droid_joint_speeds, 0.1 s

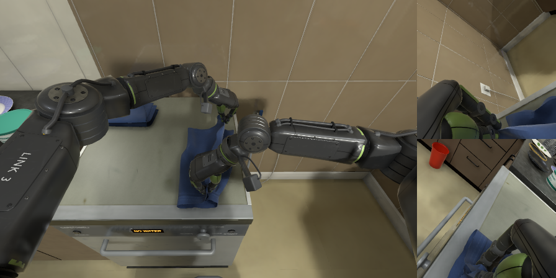R joints 78 34 -88 114 88 -54 -15, 362 8 61, -1 -1 -100, -4 100 -1, 0, tips 14 36 125, 19 51 126, 7 50 127, -10 43 56, -22 42 51. L joints 92 6 -104 51 119 -44 -48, 629 -62 93, 21 1 -98, -19 98 -3, 0, tips 17 -41 126, 26 -49 125, 8 -49 126, -10 -43 56, -22 -41 51. Torso joints 409. Base. Head 0 46. Camera 105 -1 529, 69 0 -72, 0 -100 0

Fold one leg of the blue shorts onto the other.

[-0.09, 0.03, -0.04, -0.02, -0.07, 0.05, -0.06, 1.00, 0.000, 0.000, 0.000, 0.000, 0.000, 0.000, 0.000, 0.000, 0.000, 0.000, 0.000, 0.000, 0.000, 0.000, 0.000, -0.12, -0.09, -0.07, -0.03, -0.15, 0.20, 0.14, 1.00, 0.000, 0.000, 0.000, 0.000, 0.000, 0.000, 0.000, 0.000, 0.000, 0.000, 0.000, 0.000, 0.000, 0.000, 0.000, 0.000, 0.000, 0.000, 0.00, 0.00, 0.00]
